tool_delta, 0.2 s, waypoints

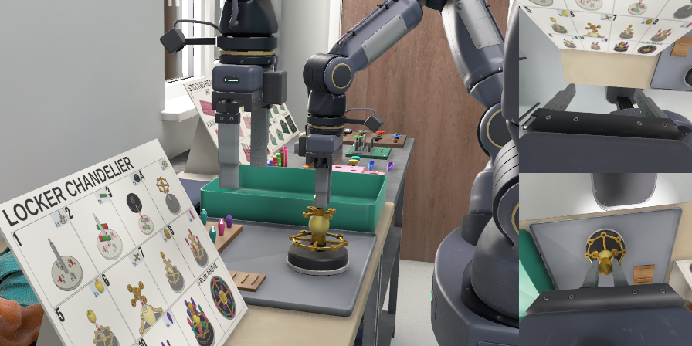R 121 329 1247, 0 100 0, -27 0 -96, 23. L -13 180 824, 0 100 0, 27 0 96, 110. Base. Camera 461, 0 22 98, 100 -2 0

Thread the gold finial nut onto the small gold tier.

R500499502500500515478 L500500500 B500500500
